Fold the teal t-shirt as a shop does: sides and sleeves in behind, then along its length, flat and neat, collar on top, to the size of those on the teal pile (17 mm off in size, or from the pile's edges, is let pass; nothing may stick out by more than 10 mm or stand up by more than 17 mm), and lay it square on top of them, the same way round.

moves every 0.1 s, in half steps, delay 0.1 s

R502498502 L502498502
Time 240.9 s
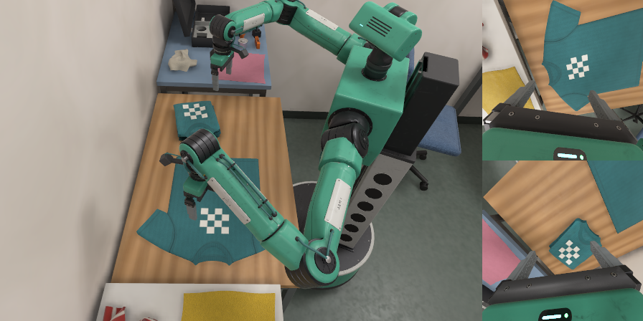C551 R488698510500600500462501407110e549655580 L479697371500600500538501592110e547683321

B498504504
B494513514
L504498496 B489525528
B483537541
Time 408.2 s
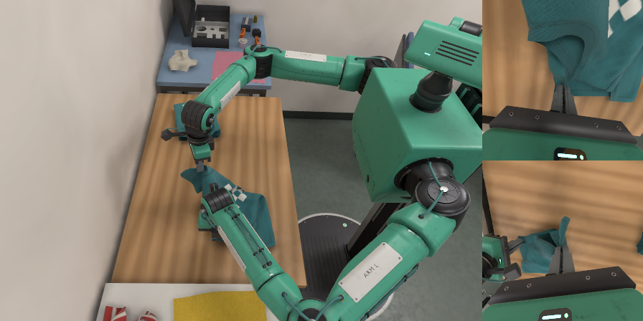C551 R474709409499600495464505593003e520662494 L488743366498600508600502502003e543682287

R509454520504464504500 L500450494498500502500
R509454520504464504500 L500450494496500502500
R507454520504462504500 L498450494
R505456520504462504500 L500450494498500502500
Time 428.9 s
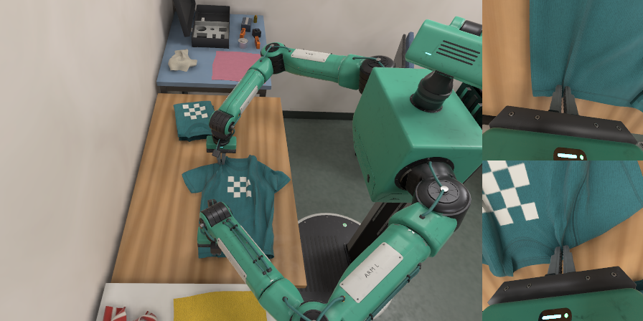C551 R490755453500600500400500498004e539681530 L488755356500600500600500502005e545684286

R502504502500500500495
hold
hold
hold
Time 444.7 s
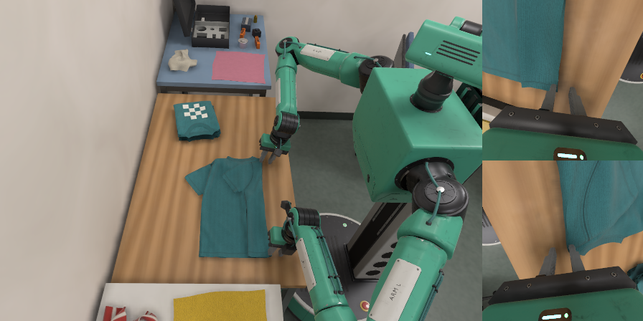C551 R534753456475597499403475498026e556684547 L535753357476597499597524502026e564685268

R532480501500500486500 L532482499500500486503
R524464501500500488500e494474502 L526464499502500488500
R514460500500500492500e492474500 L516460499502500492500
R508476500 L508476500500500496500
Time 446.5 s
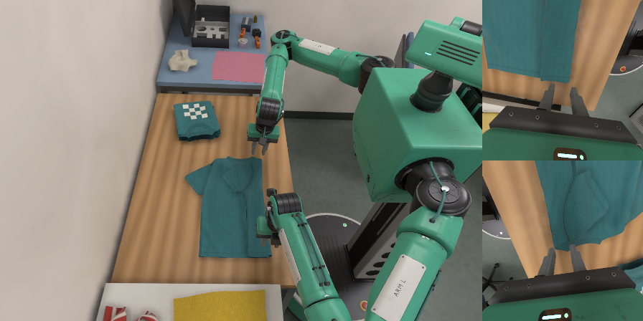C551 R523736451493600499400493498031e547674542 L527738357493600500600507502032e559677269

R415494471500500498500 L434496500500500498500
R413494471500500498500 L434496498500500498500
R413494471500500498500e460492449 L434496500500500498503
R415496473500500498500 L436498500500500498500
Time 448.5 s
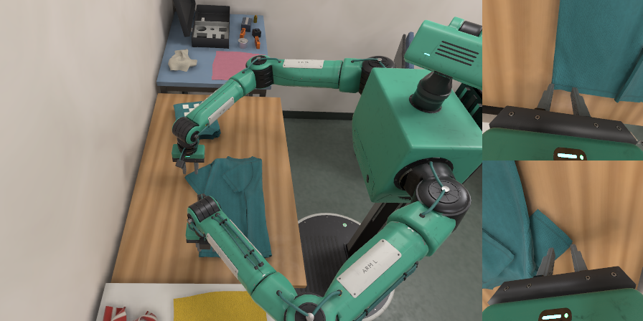C551 R461747434500600499400500498032e524679503 L481748356500600500600500502035e541680288

R508522502 L500520500
R508524502 L500522500
R506522502 L500522502
R504518502 L500518502
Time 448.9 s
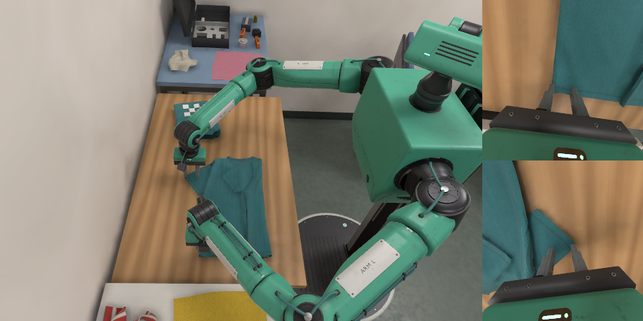C551 R462752434500600499400500498032e525681503 L480753356500600500600500502032e542682289

R504514500500500500497 L500512500500500500495
L502504498
R504504500500500500494 L506502500500500500494
L506502500
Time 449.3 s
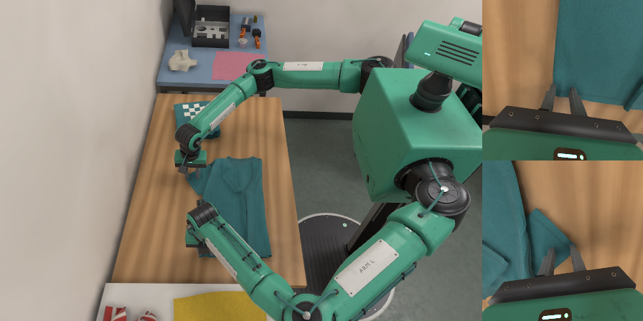C551 R463755434500600499400500498029e525682502 L480755356500600500600500502027e541683289

R502504502500500500495 L506502500500500500496
L506502500
R502504502500500500494 L508502500500500500495
L508502500
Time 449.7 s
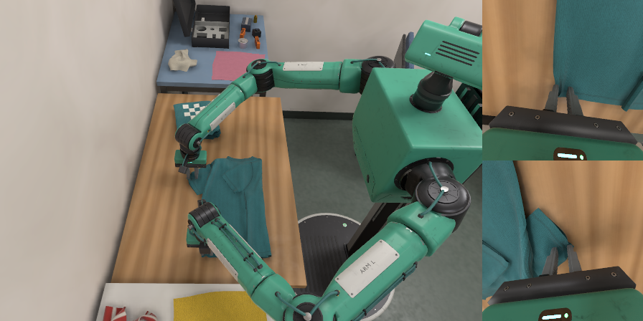C551 R463755434500600499400499498019e525683502 L481755356500600500600500502017e542683289

R502504502500500500496 L508502500500500500497
L508502500
R502504502500500498497 L508502500500500500497
L508502502
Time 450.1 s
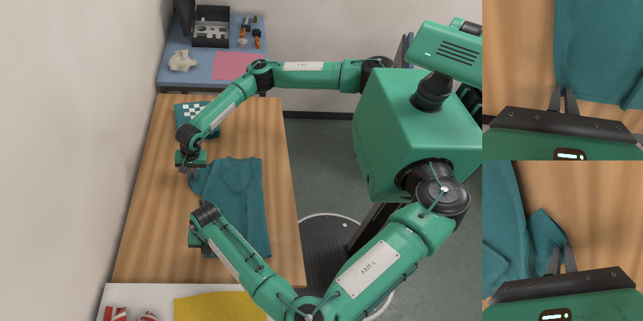C551 R463755434499600499400499498009e525683502 L482755356500600500600500502009e542683288

R504504502502500500495 L508504502
L508502500
R502504502500500500500 L508502500
hold
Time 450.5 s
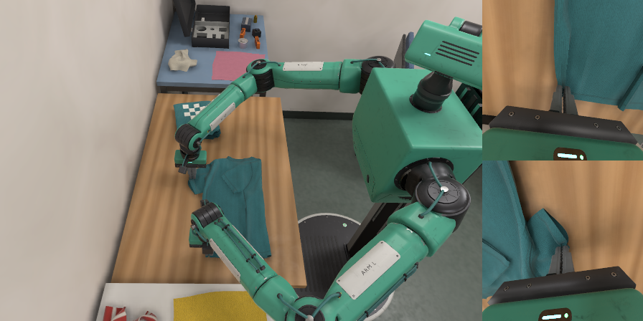C551 R463755434500600500400500498002e525682502 L482755356499600500600501502004e543683288

hold
hold
R498494502 L504500500
R494482500500500502500 L504498500
R490468500 L506492500500500502500
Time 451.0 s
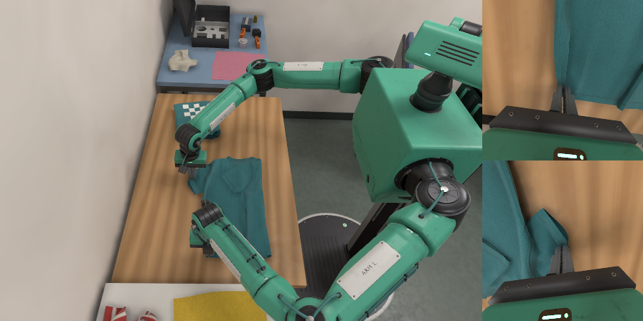C551 R463754434500600499400500498002e525682502 L483755356499600500600501502004e543683288

R490456500500500504500 L506488500498500504500
R492448500500500504500 L506484500498500504500
R496446502500500506500 L506484500500500504500
R504446502500500506500 L506484500500500506500
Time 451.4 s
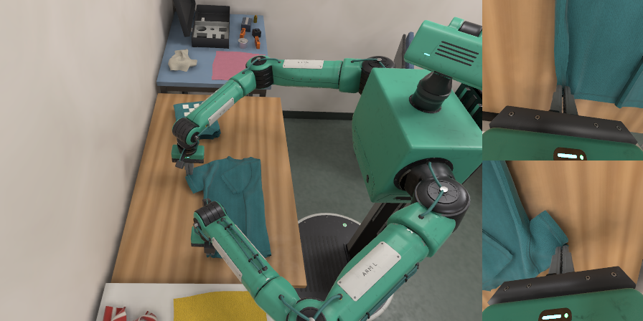C551 R460747434498600500400498498002e524678503 L483754356498600499600502502004e543682287

R512446502500500506500 L506486500500500506500
R520448501500500506500 L508486500500500506500
R526448501498500506500 L510486502500500506500
R532452501498500506500 L510488502500498506500
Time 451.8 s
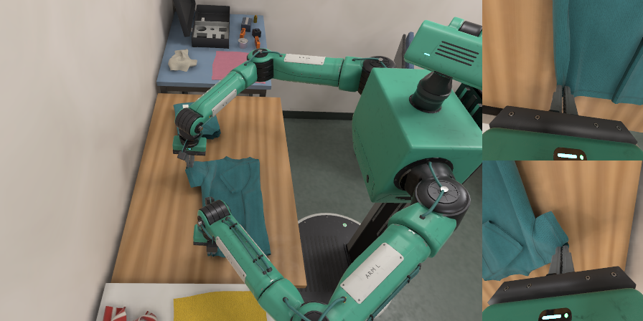C551 R462736434493600500400493497002e524673507 L484751356494600500600506502004e545681284

R536458503500500506500 L510488502500500506500
R538464503500500506500 L512490500500500506500
R540468501500500506500 L512490502500500508500e504492494
R544470500500502508500 L512492502498500508500
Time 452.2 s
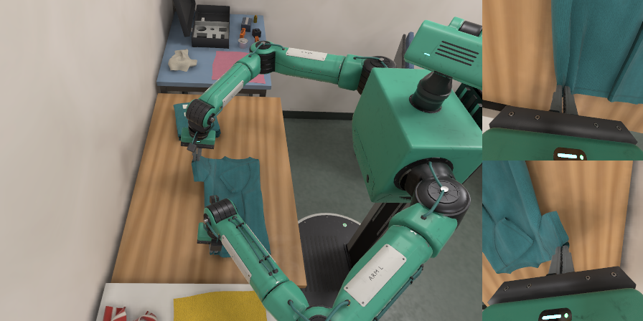C551 R469727434489599499401489497002e526669513 L486749356489599500599511502004e546681282

R548472500500500508500 L512492502498500508500
R552478502498500508500 L512494500500500508500
R552482502498500508500 L512494500500500508500
R552488502500500508500 L512494502500500508500
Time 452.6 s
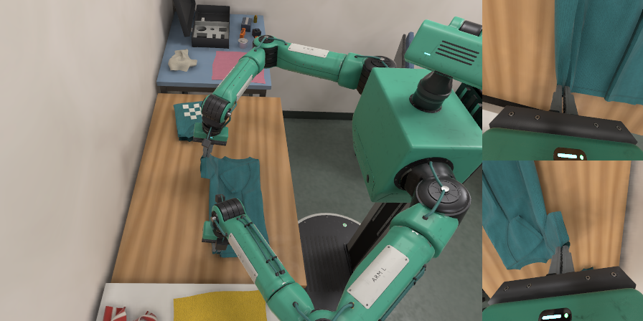C551 R477722434484599499401484498002e529667519 L488748356484599499599516502004e548679280

R552494500500500506500 L512496502500500508500
R550504502500500508500 L510500500500500508500
R552512502500500508500e511504518 L510502500500500508500
R552520502500500508500e508506512 L510502502500500508500
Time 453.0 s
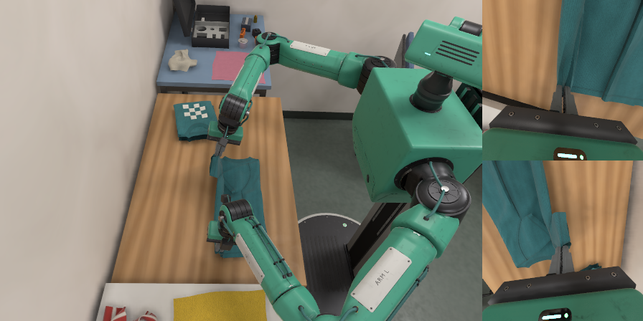C551 R488720435478598499402478498002e532667523 L490747356478598499598522502004e550680278

R550524502500500508500 L510500502500500508500
R546528500500500508500 L510502502498500508500
R544530500498500508500 L508502500498500510500
R540530501498500508500 L508504500500500508500
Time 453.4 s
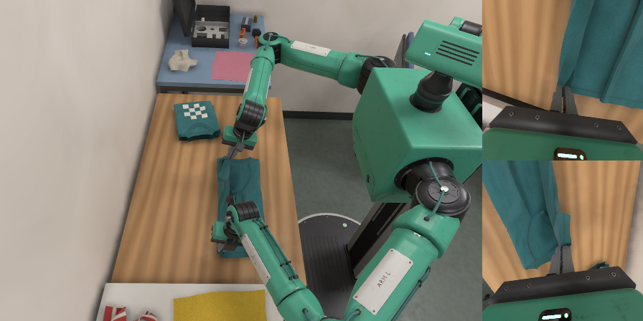C551 R499726435471596499404471498002e534669526 L492748356472596499596528502004e552680277

R536534503500500508500 L508504502500500508500
R532536501500500508500 L508504502500500508500
R530540501500500506500 L508504502500500508500
R526542501500500506500 L506504500500500508500
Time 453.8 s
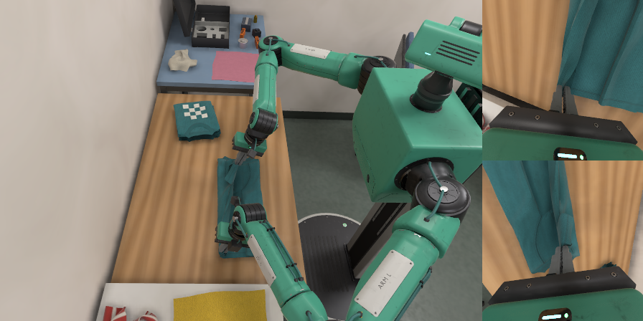C551 R506733435466594499406466498002e535673528 L493749356466594499594534502004e553682276

R524540501500500508500 L504504500500500508500
R518534501 L504502500
R514526500500500504500 L504502500500500504500
R506514500
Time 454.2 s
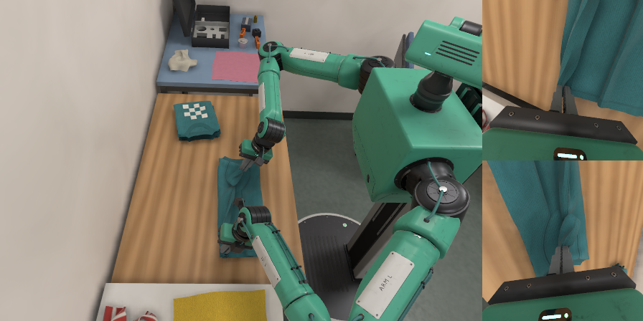C551 R511741435462592499408462498002e537679528 L494750356462592499592538502004e555683275

hold
hold
L502498502
hold
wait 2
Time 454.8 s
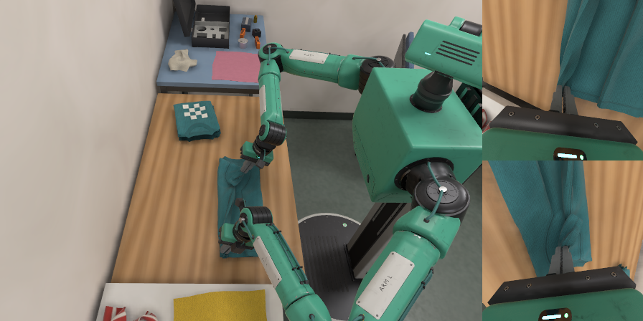C551 R511743435461592499408461498002e537680528 L494750356461592499592539502004e555683275

R502512502500500504500 L502502500500500502500
R504526502 L502504500500500504500
R504532500500500506500 L502506500500500504500
R502526500500500504510 L502504500500500504508
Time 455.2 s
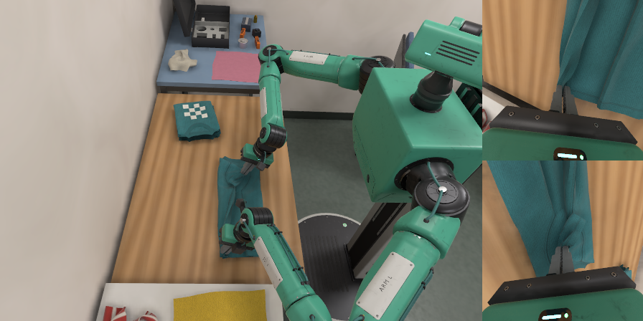C551 R512747435460591499409460498002e537682528 L494751356459591499591541502004e555683275

R504516500500500498500e498500498 L502504500500500498500
R504504502500500490520 L502502500500500490514
R502498502499500482500 L502500502499500480500
R504500502499500474500 L504500502499500474500
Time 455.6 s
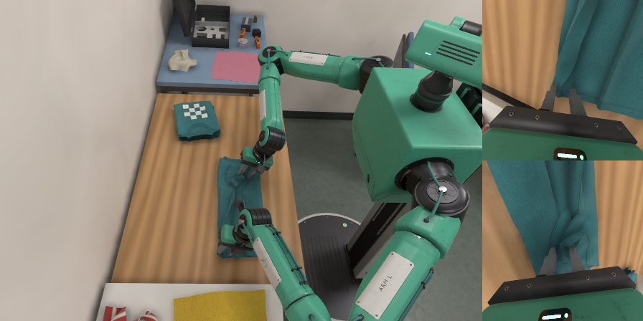C551 R512750435463593499407463498026e537683527 L494752356463593499593537502026e555684275

R508502500501500468500 L508502500499500470500
R514504500501500466500 L514504500499500468500
R522504499501500466500 L518504501501500466500
R530506501501500468500 L524502501501500466500e481492517
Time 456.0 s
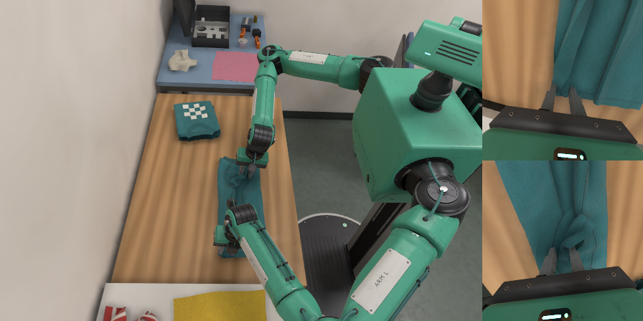C551 R514751435485599499401485498026e536681526 L496753356484599499599516502026e551682278

R534504501501500470500 L528500501501500468500
R536502501499500472500 L532498501499500472500
R538500501499500478500 L534498501499500480500
R540500503500500486500 L534498501500500486500
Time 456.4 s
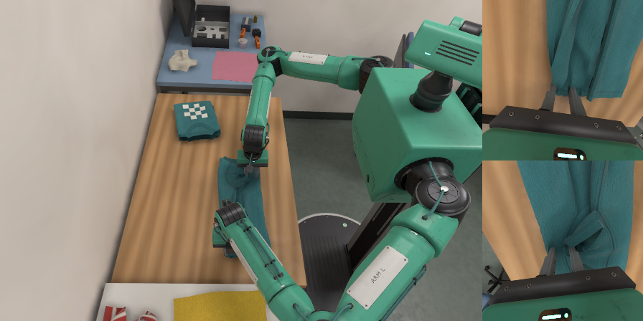C551 R520752435506600499400506498026e536682525 L501753356506600500600494502026e548681280

R538496503 L534496501
R534490501500500498495 L532490501500500498495
R526472501500500504496 L526472499500500504500
R518454501500500508495 L518454499500500508494
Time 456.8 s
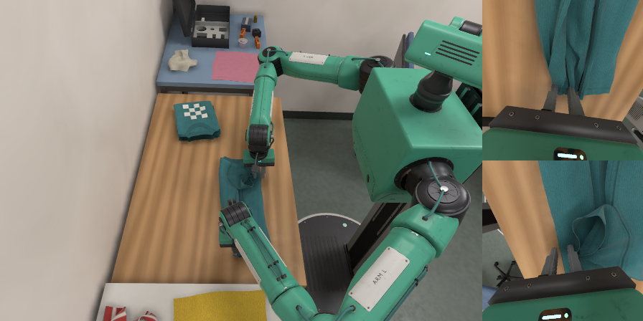C551 R528751435510599500401510498021e537683526 L508752356510599500599490502021e550682279

R506438500500500510500 L508442500500500510495
R500438500500500508500 L500444500500500508500
R498458500 L498464500500500506500
R500484500500500502500 L500486502
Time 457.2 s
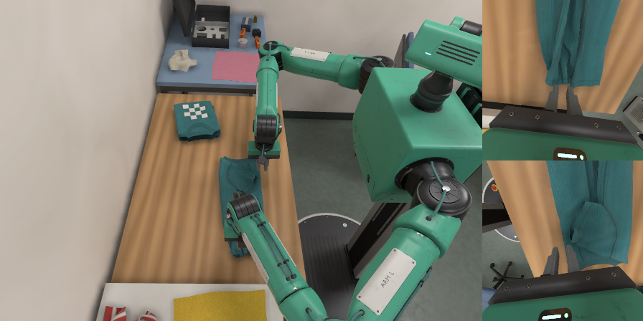C551 R529739435504600500400504498016e536678528 L509741356504600500600496502016e551677276

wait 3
L502498500
hold
hold
R496496504500506500500 L498498500500500498500
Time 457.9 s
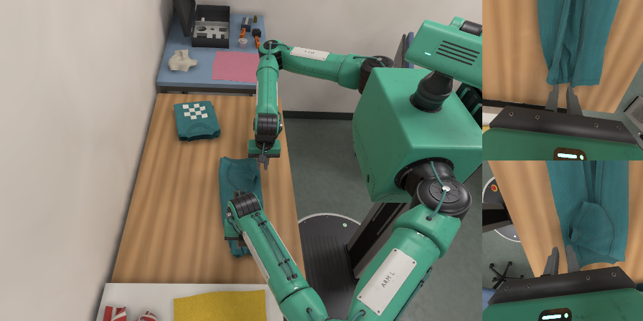C551 R528738435503600500400503498016e536677528 L509741356503600500600497502016e552677276

R492494508500514500503e502492504 L496498502500500494500
R486492510500522500500 L492498502500500490500
R482492513500526502500 L490498502500500490503
R479490515500530502500 L488498500500500488500
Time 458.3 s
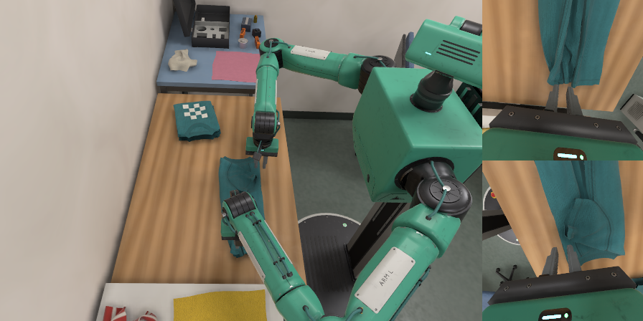C551 R526737437503600499400503509019e537676529 L507741356508600500600492502016e550677277

R475490517500534502504 L486498500500500488500
R475490517500536502500 L486498502500500486500
R475492515502534502500 L488498502500500486500
R475494515502534502500 L488498502500500488500
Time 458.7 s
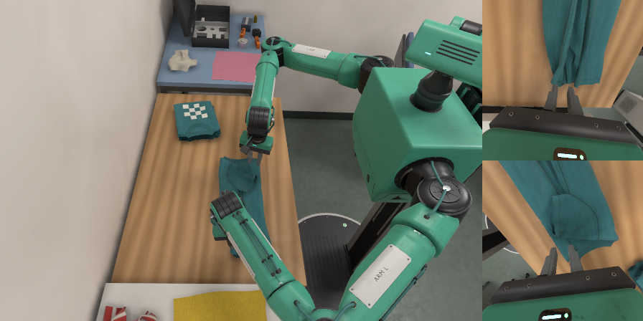C551 R521736440502600499405502533023e538675531 L504741357518598500598482502019e547677280

R475494515500534502503 L490498500500500488500
R475494515500534502500 L490498500500500486503
R474496513500534502500 L490498502500500486500
R472496513500534502500 L490498502502500486500
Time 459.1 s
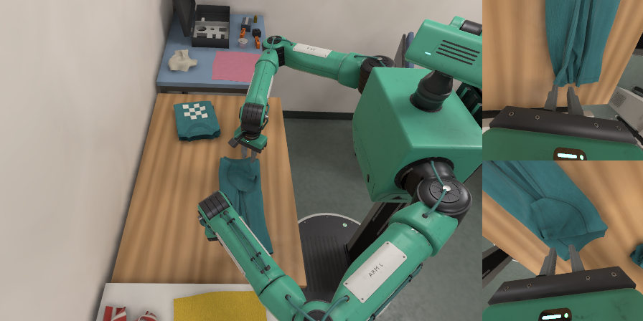C551 R515735443501600499416501555026e539675533 L502741357528596500596472502022e544678284

R472498513500534500504 L490498500502500486500
R472498513502534500500 L492500500500500486500e481496523
R474500513502534498500e496496496 L492500500500500486500e481498525
R472500513502534498500 L492502500499500484500
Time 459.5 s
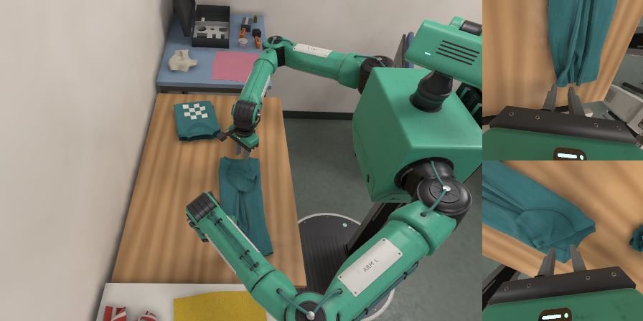C551 R510735445501600500430501572030e540676533 L500741357536593501593464502022e541678288

R472500513502534498500 L492504500499500484500
R472502511502534498500 L494508500499500484500
R472502511500534498503 L494508502499500484503
R472504511500534498500 L494510500499500484500
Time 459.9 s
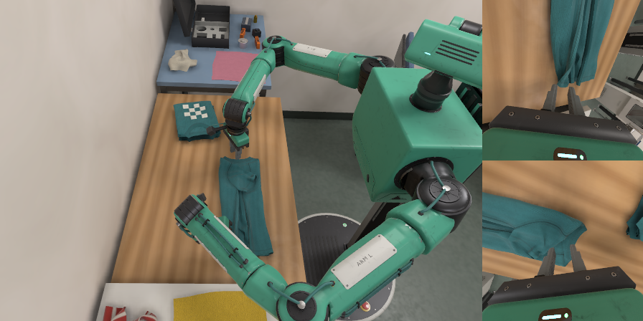C551 R503735448503600501453501588030e539675533 L498742357548588501588452502023e538679293

R472504513502534498500 L494512500499500484500
R472506513502534496500 L494514500499500484500e483508533
R470506511502534498503 L496514500501500484500e479502535
R472506511500532498500 L496512500501500484500e479496535
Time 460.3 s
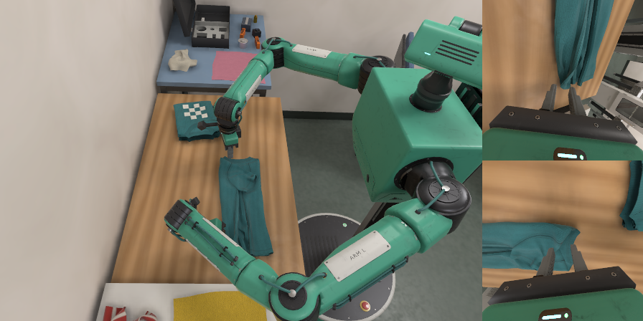C551 R496737451506600500476501597036e539676532 L496745357559581501581441502025e535681299

R474506509500528498500 L496510500500500486500
R480504507502524498500 L498508502500500490500
R486502504502518500500 L500506500500500492500
R492500502 L500504498
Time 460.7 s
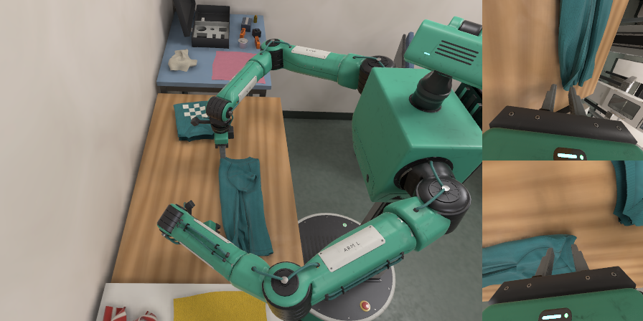C551 R491738452507600500495500600036e538677531 L495748357566575501575434502025e532682304

hold
R502498500500500500500 L502498500
hold
L504498500500500500504
L508506498
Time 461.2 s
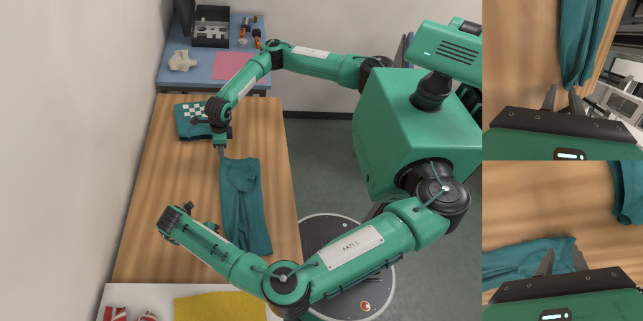C551 R490738453507600500498500600036e538677530 L495748357567574501574433502025e532682306

L514512498
L520510497
L524506499
L528502499
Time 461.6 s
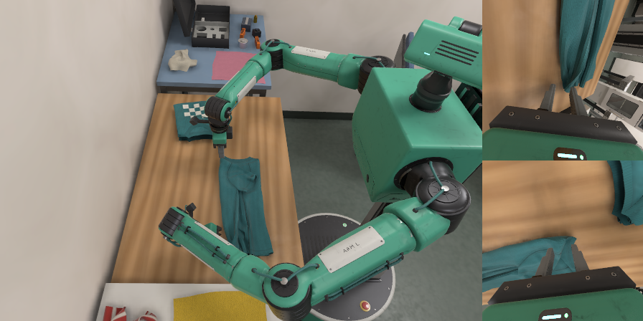C551 R490738453507600500498500600036e538677530 L497750357567574501574433502029e533683304

L530500499
L530498499
L526498501e508498488
L516498501e502496496
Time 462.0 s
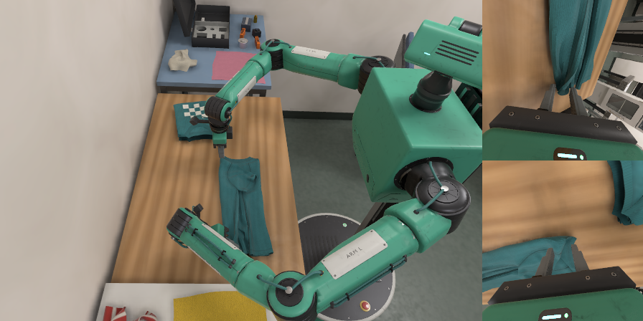C551 R490738453507600500498500600036e538677530 L503751357567574501574433502029e535684300

hold
L502500500
L502498500500500500495
L502498500
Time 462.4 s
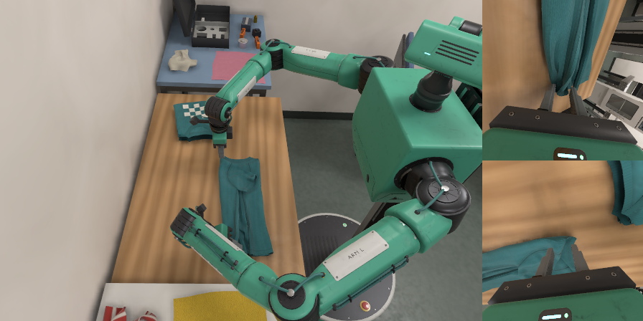C551 R490738453507600500498500600036e538677530 L504751357567574501574433502029e535683299

L502498500500500500494
L500498500500500500495
L500498500500500500496
hold
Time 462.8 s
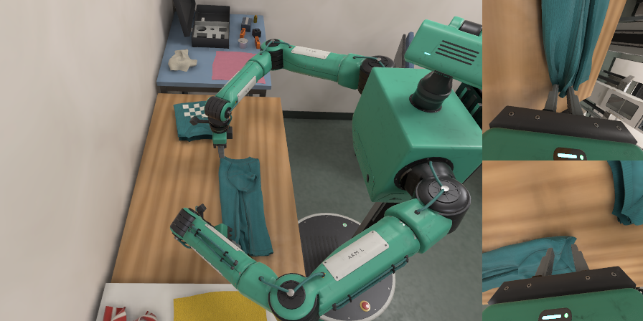C551 R490738453507600500498500600036e538677530 L504751357567574501574433502019e535683299

hold
hold
L502498500500500502495
hold
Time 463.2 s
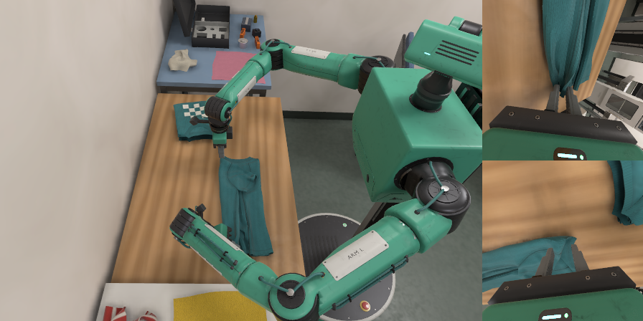C551 R490738453507600500498500600036e538677530 L504751357567574501574433502014e535683299

hold
hold
L502500500500500500497
hold
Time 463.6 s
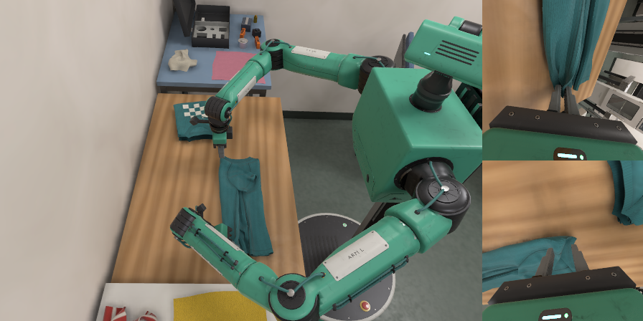C551 R490738453507600500498500600036e538677530 L504751357567575501575433502003e535683299

L502498500500500500505
hold
L500498500500500500495
hold
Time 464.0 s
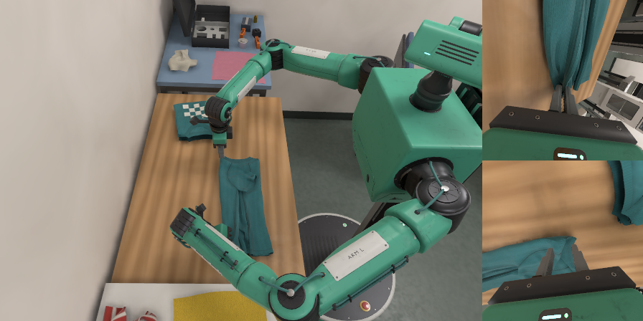C551 R490738453507600500498500600036e538677530 L504751357567574501574433502006e535683299

hold
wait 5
L496492498
L490486498
L482480501
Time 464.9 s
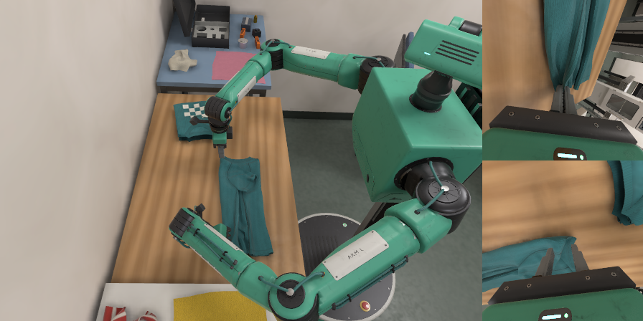C551 R490738453507600500498500600036e538677530 L503750357567574501574433502002e535683299

L476476501e481478523
L470476501e477466527
L466478503e479474531
L464484503500500502500e479488535
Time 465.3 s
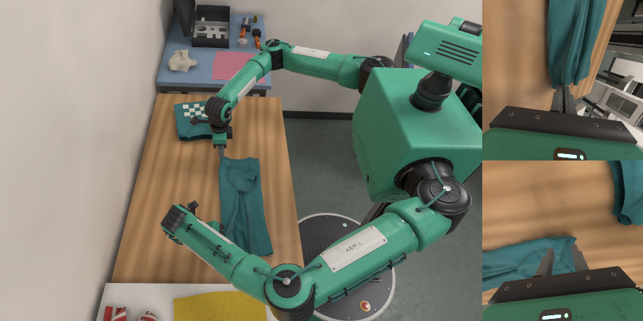C551 R490738453507600500498500600036e538677530 L497746357567574501574433501002e532679302

L464488503500500504500
L462490503498500506500
L460492503498500508500
L462494503500500506500
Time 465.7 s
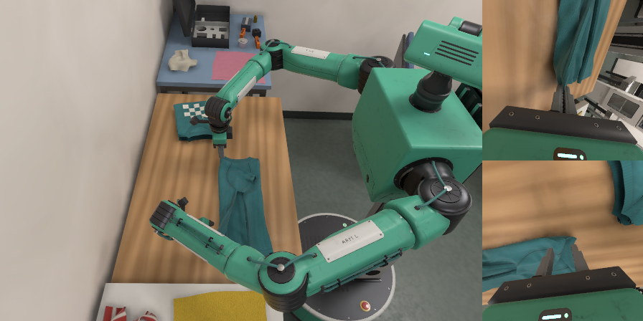C551 R490738453507600500498500600036e538677530 L490744358565576501576435502002e529676308

L464496503500500506500
L470498505500500506500
L478498503
hold
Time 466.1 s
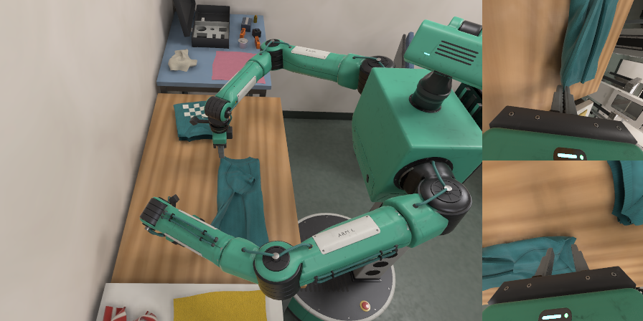C551 R490738453507600500498500600036e538677530 L482743359562578501578438502002e527676314

L498498500
hold
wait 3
L504500498500500508500
L506500498500500514500
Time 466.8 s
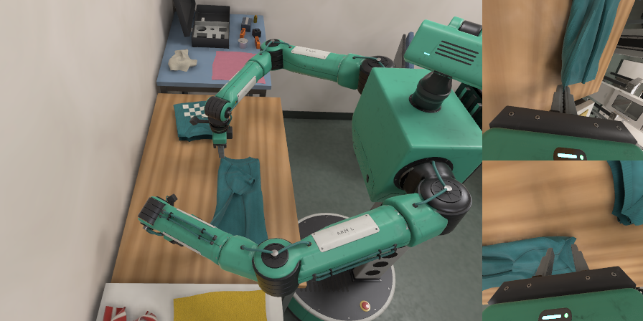C551 R490738453507600500498500600036e538677530 L481743359562579501579438502002e526676315

L506498496499500520500
L508498498499500526500e515482459
L508500498501500532500e518480451
L510500498501500534500e522484449
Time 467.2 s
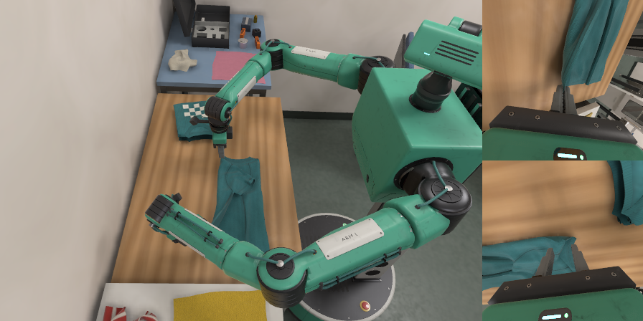C551 R490738453507600500498500600036e538677530 L481743358550586500586450502002e529674308

L510502496501498534500e524486449
L510500496499500534500
L512500496499500534500
L514500498499500534500
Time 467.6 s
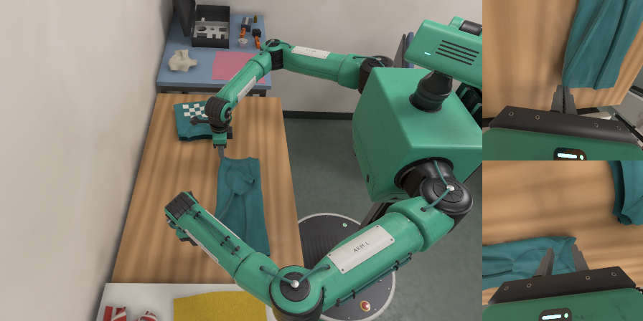C551 R490738453507600500498500600036e538677530 L483744358528596500596472502002e534670296

L514502498501500534500
L514502498501500534500
L516502497501500534500
L518502497499500534500
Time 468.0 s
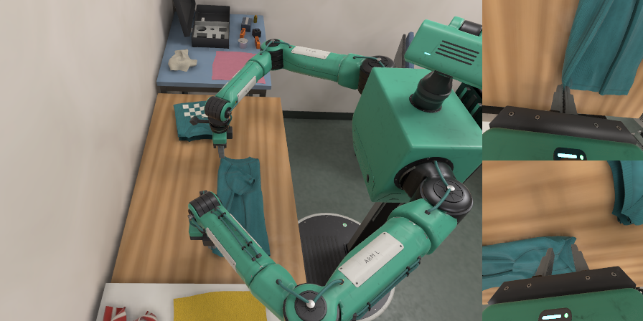C551 R490738453507600500498500600036e538677530 L485744357503600500600497502002e540668287

L518502495499500534500
L518502495499500534500e525498471
L520504497499500536500
L520506499499500536500
